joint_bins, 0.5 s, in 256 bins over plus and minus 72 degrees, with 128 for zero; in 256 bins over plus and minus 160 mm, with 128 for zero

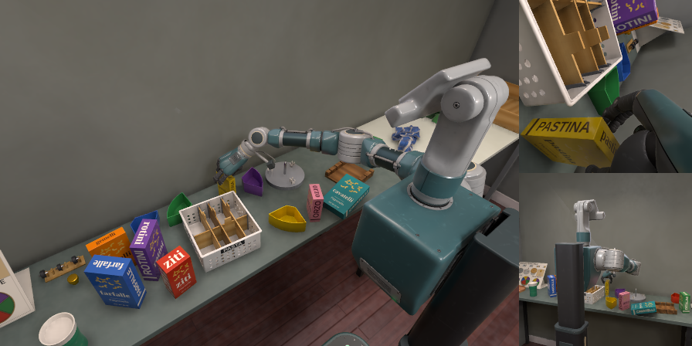R joints 73 10 -80 49 101 -45 -84, 716 95 118, 49 8 -87, -16 99 0, 49, tips 15 15 124, 24 78 126, 6 79 126, -9 40 66, -21 39 59. Torso joints 713. Base. Camera -117 509 921, 63 -43 -65, -57 -82 -1

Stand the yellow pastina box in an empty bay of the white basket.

128 128 128 128 128 128 128 72 128 135 128 128 118 128 128 118 128 128 128 128 128 128 128 128 128 128 128
